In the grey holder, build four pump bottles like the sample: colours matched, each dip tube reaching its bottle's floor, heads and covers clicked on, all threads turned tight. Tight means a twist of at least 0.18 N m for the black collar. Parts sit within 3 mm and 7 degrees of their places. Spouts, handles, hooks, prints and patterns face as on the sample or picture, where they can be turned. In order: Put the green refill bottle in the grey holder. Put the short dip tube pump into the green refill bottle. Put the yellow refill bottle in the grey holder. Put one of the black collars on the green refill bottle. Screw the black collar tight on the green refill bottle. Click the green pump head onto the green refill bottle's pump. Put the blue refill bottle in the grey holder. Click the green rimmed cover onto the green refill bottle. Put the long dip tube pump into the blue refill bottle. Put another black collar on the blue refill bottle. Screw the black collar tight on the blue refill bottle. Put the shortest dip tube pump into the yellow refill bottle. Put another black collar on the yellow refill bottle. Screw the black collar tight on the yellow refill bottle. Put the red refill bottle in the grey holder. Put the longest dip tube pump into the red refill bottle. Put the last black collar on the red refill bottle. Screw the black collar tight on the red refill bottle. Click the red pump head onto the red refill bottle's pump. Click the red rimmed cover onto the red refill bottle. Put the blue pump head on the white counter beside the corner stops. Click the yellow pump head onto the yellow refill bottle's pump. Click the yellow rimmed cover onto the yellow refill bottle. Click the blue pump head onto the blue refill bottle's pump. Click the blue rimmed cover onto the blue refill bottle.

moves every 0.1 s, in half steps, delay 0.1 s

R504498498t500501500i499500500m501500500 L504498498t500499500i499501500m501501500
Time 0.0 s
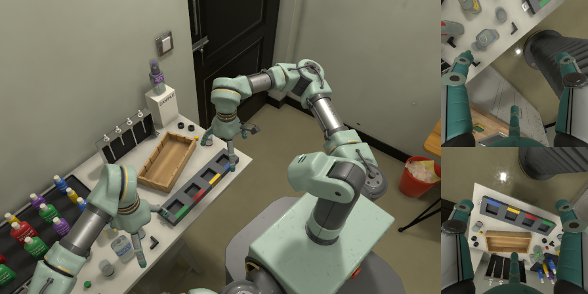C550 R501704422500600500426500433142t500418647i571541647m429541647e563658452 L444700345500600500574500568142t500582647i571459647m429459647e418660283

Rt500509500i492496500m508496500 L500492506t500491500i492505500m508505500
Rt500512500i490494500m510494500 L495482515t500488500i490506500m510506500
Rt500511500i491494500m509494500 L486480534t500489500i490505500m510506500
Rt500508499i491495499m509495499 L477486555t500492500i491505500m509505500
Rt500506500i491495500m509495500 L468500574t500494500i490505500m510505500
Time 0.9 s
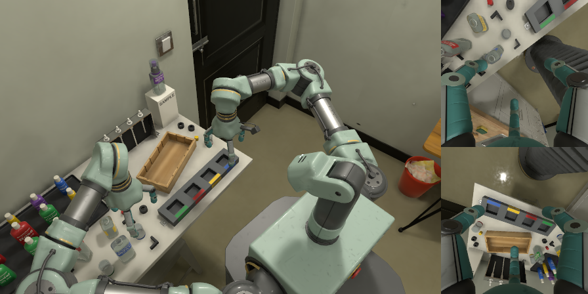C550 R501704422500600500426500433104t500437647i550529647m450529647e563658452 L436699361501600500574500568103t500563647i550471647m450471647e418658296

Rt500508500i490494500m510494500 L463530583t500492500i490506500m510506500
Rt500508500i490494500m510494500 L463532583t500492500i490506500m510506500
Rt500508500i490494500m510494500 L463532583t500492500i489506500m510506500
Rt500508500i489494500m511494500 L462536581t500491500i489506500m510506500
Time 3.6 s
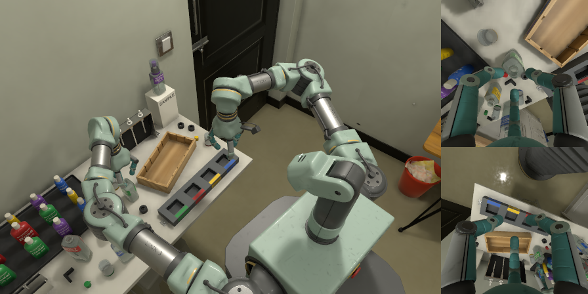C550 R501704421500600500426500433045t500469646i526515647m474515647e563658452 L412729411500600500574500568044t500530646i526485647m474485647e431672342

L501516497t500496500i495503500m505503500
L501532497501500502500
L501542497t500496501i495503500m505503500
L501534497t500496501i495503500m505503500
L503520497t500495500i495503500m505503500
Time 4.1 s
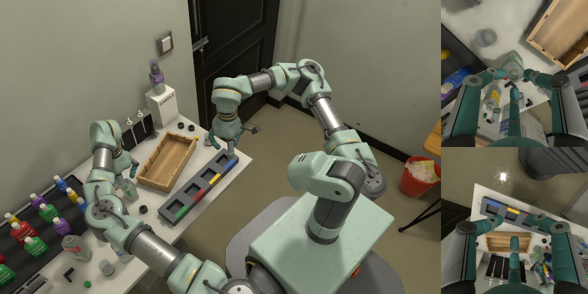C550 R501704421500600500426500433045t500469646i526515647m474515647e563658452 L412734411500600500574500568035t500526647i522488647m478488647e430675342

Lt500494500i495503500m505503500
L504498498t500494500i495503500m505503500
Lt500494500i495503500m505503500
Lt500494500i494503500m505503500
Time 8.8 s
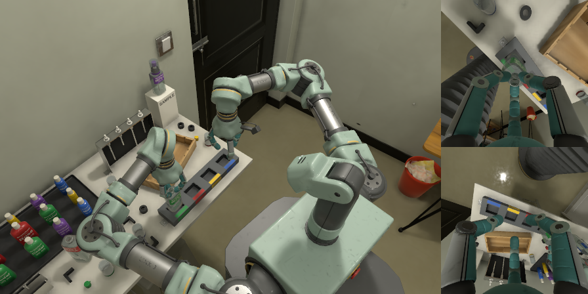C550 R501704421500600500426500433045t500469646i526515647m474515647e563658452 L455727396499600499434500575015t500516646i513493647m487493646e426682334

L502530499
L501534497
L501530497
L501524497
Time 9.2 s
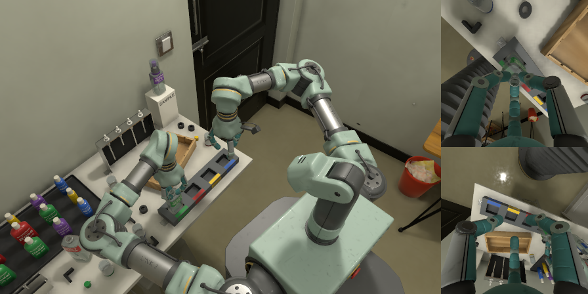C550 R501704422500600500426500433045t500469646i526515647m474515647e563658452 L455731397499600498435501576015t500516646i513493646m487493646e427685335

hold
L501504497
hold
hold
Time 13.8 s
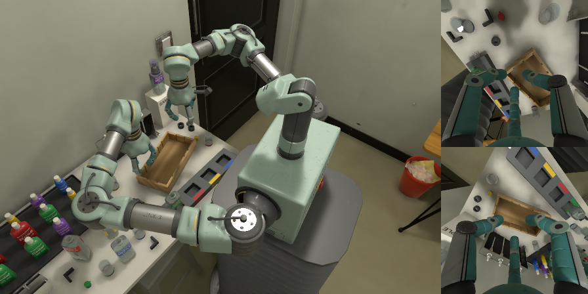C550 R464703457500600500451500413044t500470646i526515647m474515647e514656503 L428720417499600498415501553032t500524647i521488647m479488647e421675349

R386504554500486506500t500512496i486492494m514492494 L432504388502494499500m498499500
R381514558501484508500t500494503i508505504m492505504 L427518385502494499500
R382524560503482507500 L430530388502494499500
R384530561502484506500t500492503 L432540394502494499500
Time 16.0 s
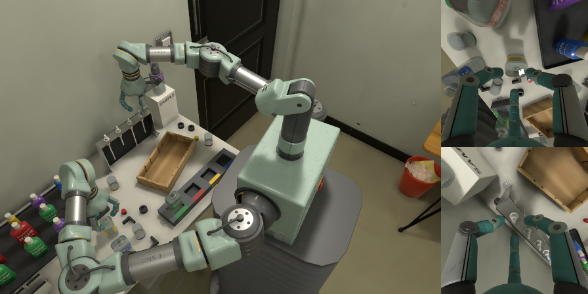C550 R416713481493600501470498405039t500472647i524514647m476514647e491661482 L401735375500600500411500546044t500530647i526485647m474485647e424683309

hold
L503496501
hold
hold
R506516500t500505500i496497500m504497500
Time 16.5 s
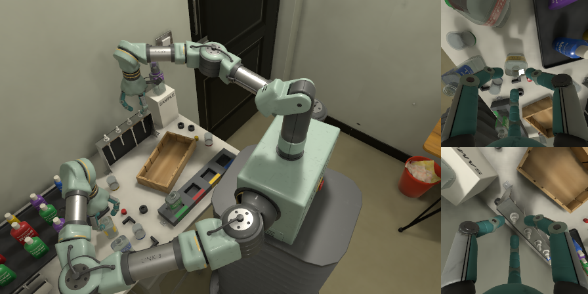C550 R416713481493600501470498405039t500472647i524514647m476514647e491661483 L401735376500600500411500546044t500530647i526485647m474485647e424683309

R506534500
R506544500t500505500i496497500m504497500
R504534500498498501500t500505500i496498500m504498500
R504520500t500505500i496498500m504498500
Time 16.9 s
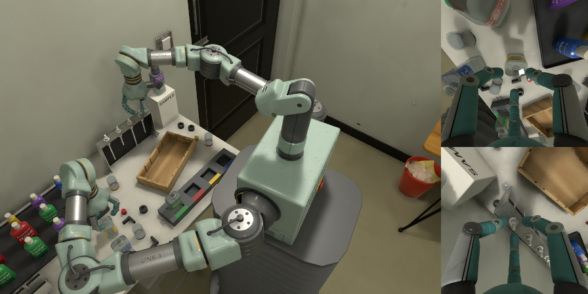C550 R416718481493600501470499405029t500478647i520511647m480511647e491664484 L401735376500600500411500546044t500530647i526485647m474485647e424683309

Rt500505500i496498500m504498500
R506498500500500500500t500505500i496498500m504498500
Rt500505500i496498500m504498500
Rt500505500i495497500m505498500
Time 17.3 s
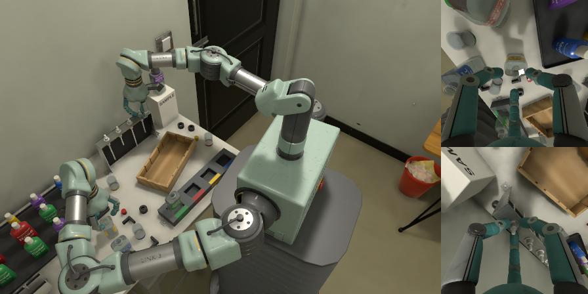C550 R416720481493600500471498404020t500483647i516509647m484509647e492666484 L401735376500600500411500546044t500530647i526485647m474485647e424683309

R504498500t500505500i495497500m505497500
Rt500505500i495497500m505497500
Rt500500499i495497500m500499500
Rt500502499i498499499m503498499
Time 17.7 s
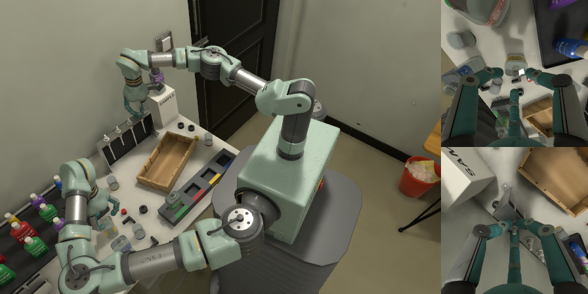C550 R416720481493600500471498404010t500488648i511506647m488507648e492665484 L401735376500600500411500546044t500530647i526485647m474485647e424683309

Rt500507496i493496495m509494495
Rt500513494i488493492m515491491
Rt500511495i489494493m513492492
hold
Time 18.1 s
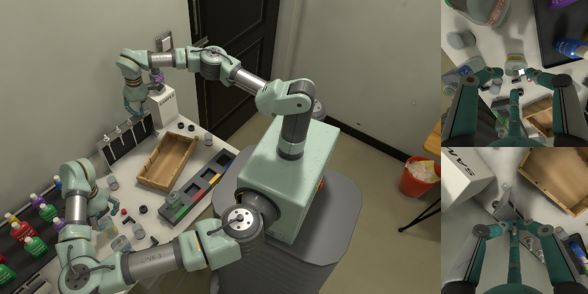C550 R416720481493600500471498404008t500489647i510505646m489507647e491665484 L401735376500600500411500546044t500530647i526485647m474485647e424683309

hold
R504472500
R504444500501500502500
R510404498503500507500
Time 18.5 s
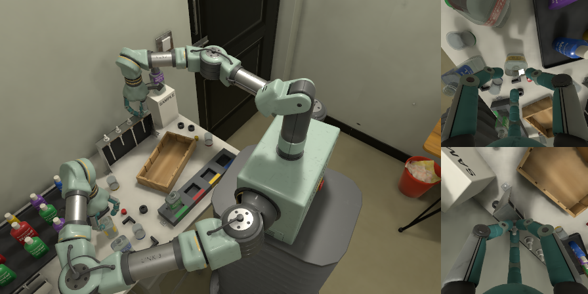C550 R416718481493600500471498404008t500489647i510506646m489507647e491665484 L401735376500600500411500546044t500530647i526485647m474485647e424683309

R519382494504500516500
R531380491507500521500
R537396491508500525500
R535420490508498518500
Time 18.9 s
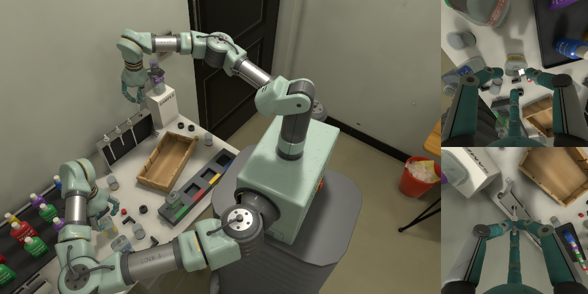C550 R419699480484599503471498404008t500489647i510506646m489507647e496655487 L401735375500600500411500546044t500530647i526485647m474485647e424683309

R525436483505490511500
R525452457506472500500
R533462423508450492500
R545474390512424488500
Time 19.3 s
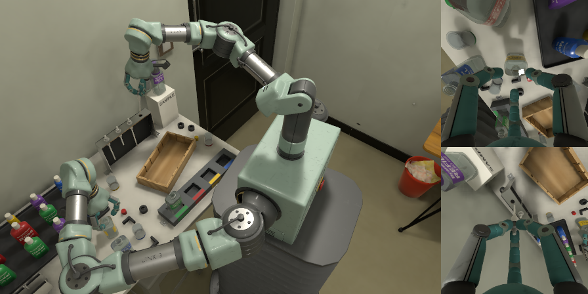C550 R423689476478597505480501402008t500489647i510506646m489507647e503648491 L401735376500600500411500546044t500530647i526485647m474485647e424683309

R554482374515404485500
R557492370515390483500
R555498376515384483500
R549504384510382483500
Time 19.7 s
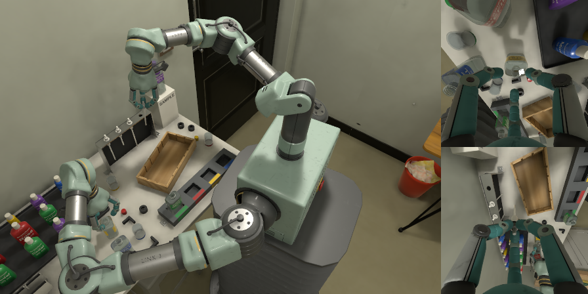C550 R432686454484599503538509408008t500489647i510506646m489507647e502641487 L401735376500600500411500546044t500530647i526485647m474485647e424683309

R547506389509382485500e470490458
R546510392506382484500i489493493m513491492
R548512391505382487500i489494494m512491493
R549516389501382487500
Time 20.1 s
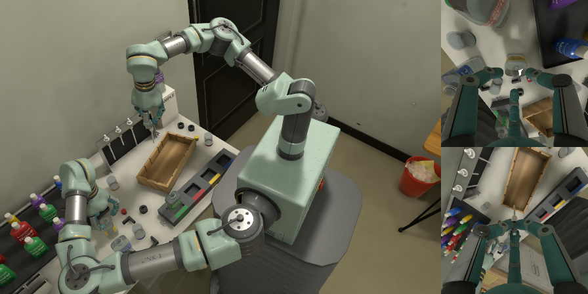C550 R440688434493600501590507456008t500489647i510506646m489507647e498638480 L401735376500600500411500546044t500530647i526485647m474485647e424683309

R549518384499382487500 L504496500
R552526379497382488500
R553534376495386489500
R550544386494402492500t500511494i488493492m514491491
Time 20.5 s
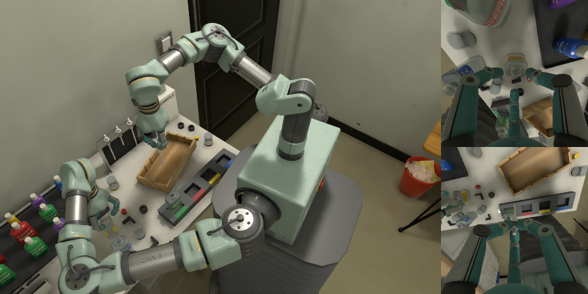C550 R447691416500600499598501518008t500489647i510506646m489507647e492638471 L401735376500600500411500546044t500530647i526485647m474485647e424683309

R543548404493422494500t500512494i486492491m515490490
R529548438494450496500t500510496i489493494m512492493
R517542469495472498500
R507526491497488499500t500510495
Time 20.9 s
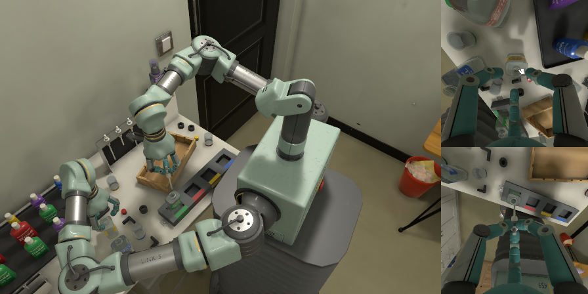C550 R455700397506600497575498566008t500489647i510505646m489507647e486642461 L401735375500600500411500546044t500530647i526485647m474485647e424683309

R504512500
hold
hold
hold
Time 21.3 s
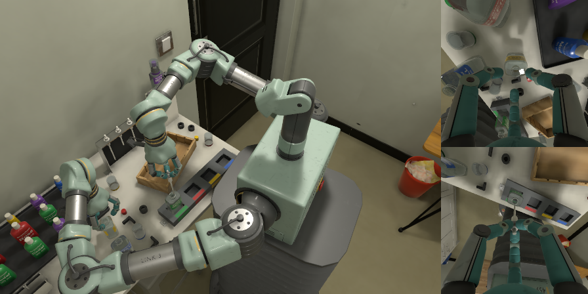C550 R455703396506600496573498569008t500489647i510505647m489507647e484644461 L401735376500600500411500546044t500530647i526485647m474485647e424683309

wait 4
R503498501
hold
Ri489494493m511491493
R503498501
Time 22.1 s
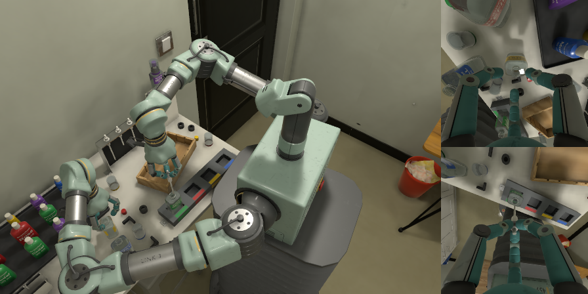C550 R455703396506600496573498569008t500489647i510505647m489507647e485645461 L401735376500600500411500546044t500530647i526485647m474485647e424683309

hold
hold
R503500501502500506500 L499510503t500495500i495503500m504503500
R500504500506500508500 L495524504
R500510500506500508500 L495536504t500495500i495503500m504502500
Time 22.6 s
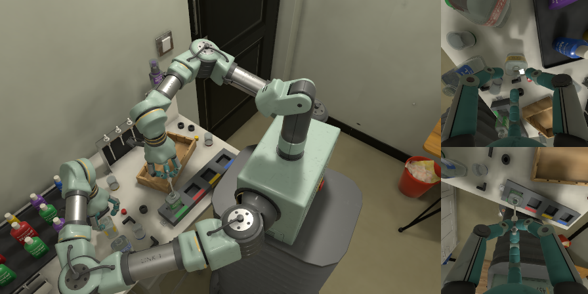C550 R455703396506600497573498569008t500489647i510505646m489507647e484645461 L401735376500600500411500546043t500529647i526485647m475485647e424683309

R500514500 L499534503t500495500i495503500m505502500
R503518501 L503524501t500495500i495503500m505502500
R504526500 Lt500495500i495503500m505503500
R504546500e486542504 Lt500495500i495503500m505503500
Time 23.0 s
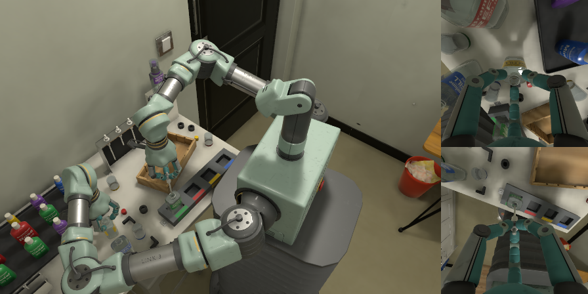C550 R454706396502600499573499568008t500489647i510505646m489507647e484645460 L400741376500600500411500546029t500522647i519489647m480488647e424687310

R504566500 Lt500495500i495503500m505503500
R503580501 Lt500495500i495503500m505503500
R503580501 Lt500499500i499501500m505503500
R503568501 L502498499t500497498i495503497m505503497
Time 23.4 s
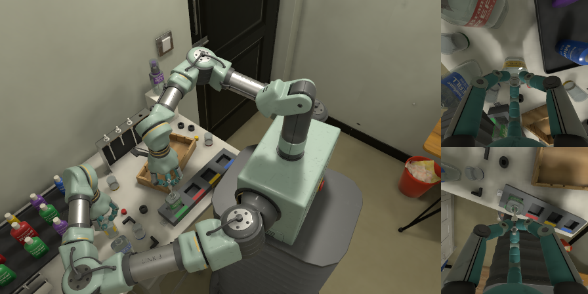C550 R454716396502600499573499568008t500489647i510505646m489507647e482653461 L400742376500600500411500546019t500517647i515492647m485491647e424687310

R504554500 Lt500492495i489506493m510506493
R504540500 Lt500488494i484509491m514508491
R504532500501500502500 Lt500490496i488506494m511506494
R503524501 Lm510506495
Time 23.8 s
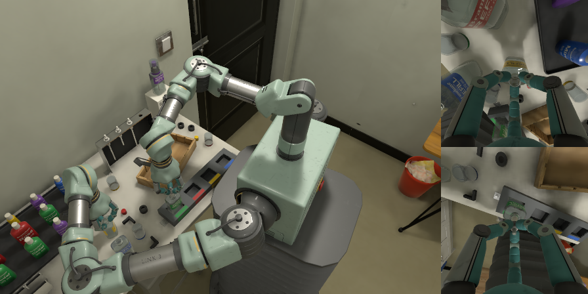C550 R454727396502600499573499568008t500489647i510505646m489507647e480660461 L400742376500600500411500546016t500516646i514493646m487492646e424687310

R503516501
R503508501 Lm510507495
hold
hold
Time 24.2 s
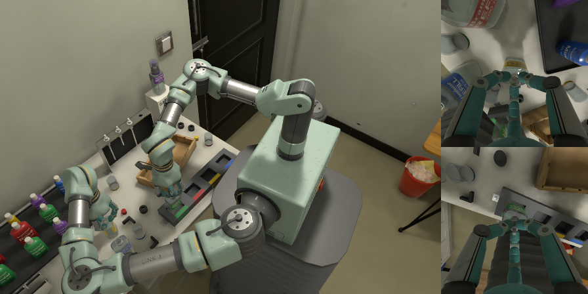C550 R454731396502600499573499568008t500489647i510505646m489507647e480662461 L400742376500600500411500546016t500516646i514492646m486492646e424687310

R503496501t500507497i492496496m509493495 Li487507493m512508493
R503490501t500502499i497499499m503497499
R503470501t500499500i501500500m499500500
R503448503t500498500i502501500m498501500 L503492501t500490495
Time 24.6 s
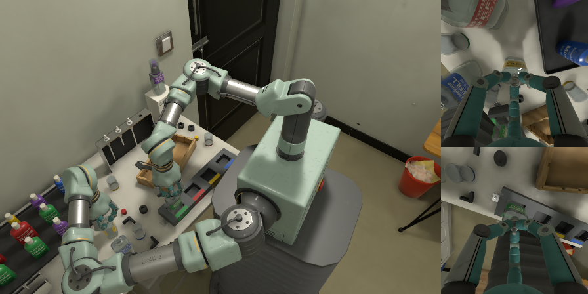C550 R454731396502600499573499568009t500488647i510506647m488507647e480662461 L400742376500600500411500546016t500516646i513492646m486492646e424687310

R503426507t500497499i503502499m497502499 L504474500
R502416514t500496499i504502499m497502499 L504448500
R497406536t500494500i505503500m495503500 L504412500
R494400559t500495500m497502500 L503386501
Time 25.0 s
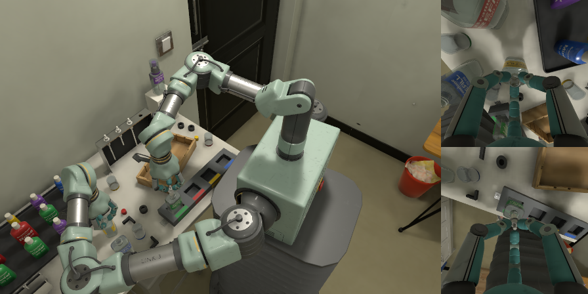C550 R454720397501600499573499568015t500485646i513507646m486508647e482655462 L400739376500600500411500546016t500516646i513492646m486492646e424685310

R490398580 L503378503
R489402589 L509386505500502500500
R489406593i501501500 L526406515500508500500
R487408594501500502500 L546426527500516500500
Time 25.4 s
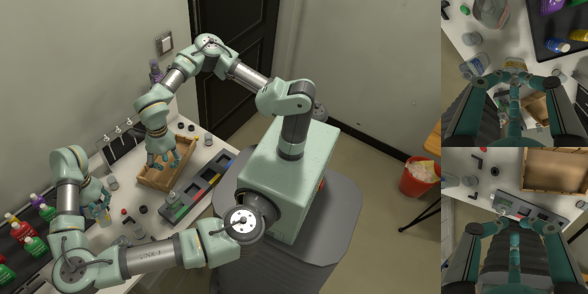C550 R452705407501600499573499568023t500480646i517509646m483510647e489643469 L400721376500600500411500546016t500516646i513492646m486492646e423674311

R486410597 L576448548500528500500
R487412599 L601466566500536500500
R486414601 L619484578500544500500
R486416601 L628498584500550500500e486506582
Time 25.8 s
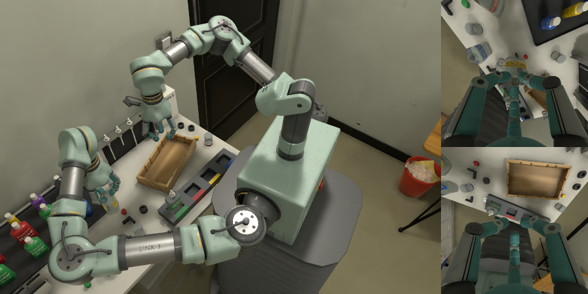C550 R449687426501600499573500568024t500480646i517510646m483510647e499633476 L411709383500600500419500558016t500516646i513492646m486492646e422667316

R486422601501500502500 L630508583500556500500e488514596
R488432596 L629514581500560500500e491518603
R490452580 L626520580499560498500
R493470561 L626526580499562498500
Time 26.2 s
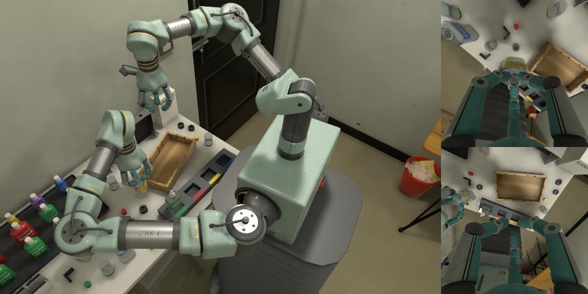C550 R446674444500600499573501568024t500480646i517510646m483510647e506626479 L433710398499600500442499581016t500516646i513492646m486492646e420668331

R497486536 L627530582499560498500t500489495i486509492m513509493
L626532580500560500500
L624534581502556499500
L623538577502554499500
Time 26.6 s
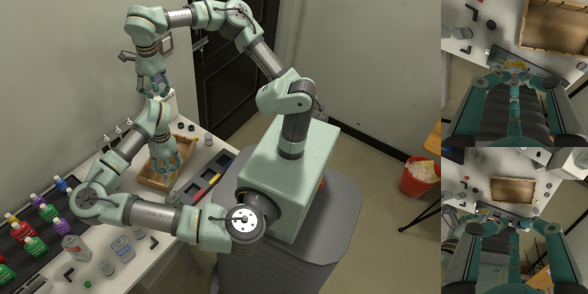C550 R444670452500600499573500568024t500480646i517510646m483510647e508624480 L452714410500600499471501596015t500516646i514493646m486492646e422671353

L617540573502546499500e545536624
L607542566500538500500i485508491m513509492e547538613
R502498499 L588540555502528499500t500488494i484509491m514509492e542534586
L565538542502520499500e534530562
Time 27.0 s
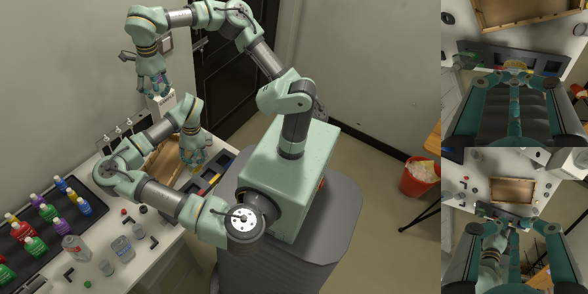C550 R445670452500600500573500568024t500480646i517510646m483510647e509625480 L475722426499600500505500600015t500516646i514493646m487492646e429676376

R501498497 L538536523502512499500m514510491e520526533
L516534508
L504522498
hold
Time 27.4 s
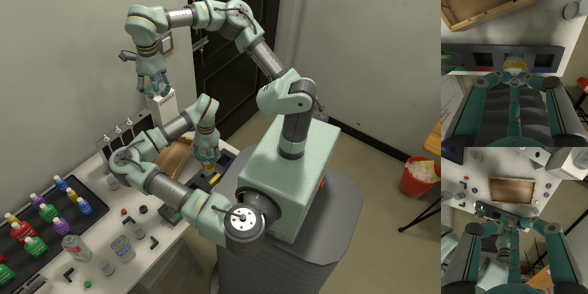C550 R445670453500600500573500568024t500480646i517510646m483510647e508625480 L484729432500600500515500599015t500516646i514493646m487492646e434680385

hold
hold
hold
hold
hold
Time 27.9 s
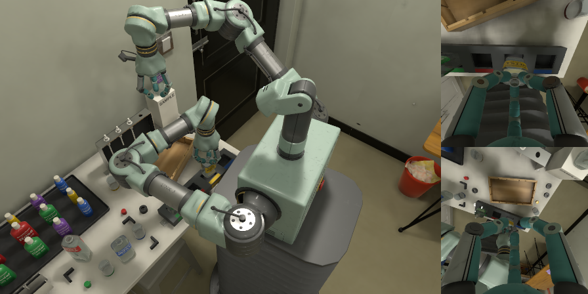C550 R445670453500600500573500568024t500480646i517510646m483510647e509625480 L484731431500600500515500599015t500516646i514493646m487492646e434681384

hold
hold
R502498495 L500498496
R501498493 L500498494
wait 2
L501498497
